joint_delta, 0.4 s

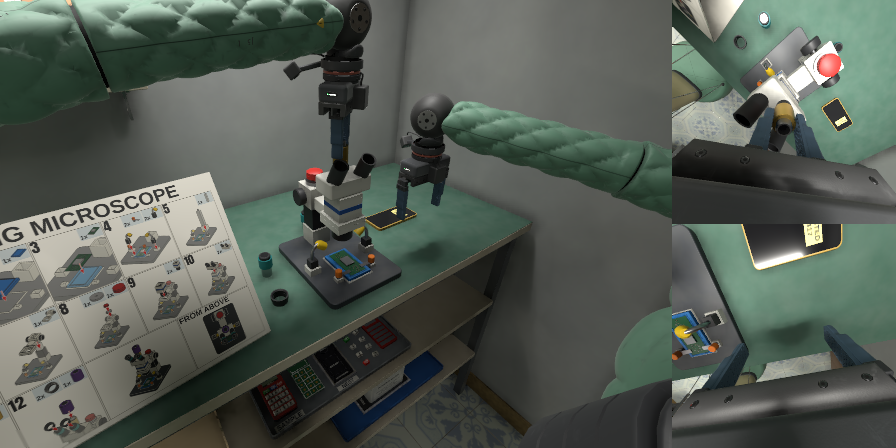R joints 111 89 -101 116 94 -99 27, 577 -602 932, 0 0 -100, 0 -100 0, 106. L joints 111 -11 -85 76 -72 95 -53, 620 -403 1099, 3 0 -100, 63 -78 2, 29. Torso joints 513. Base. Camera 135 -60 1295, 70 -48 -52, -57 -82 0

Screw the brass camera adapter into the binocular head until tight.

L480498523499478520210491 B500500500
